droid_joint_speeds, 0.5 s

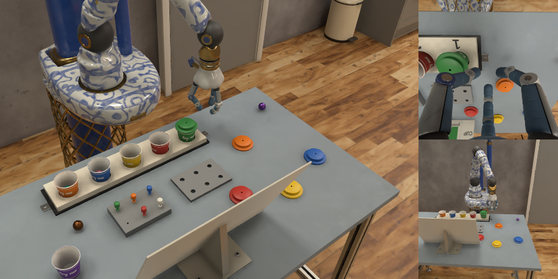R joints -26 19 8 121 -4 40 -24, 379 208 115, 0 1 -100, 48 88 0, 32, tips 0 -24 146, 21 12 146, -20 12 146. Torso joints 582. Base. Camera 1254 -463 949, -59 46 -66, 59 81 4

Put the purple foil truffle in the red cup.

[0.00, 0.00, 0.00, 0.00, 0.00, 0.00, -0.01, 0.78, 0.000, 0.000, 0.000, 0.000, 0.000, 0.000, 0.000, 0.000, 0.000, 0.000, -0.003, 0.204, -0.001]
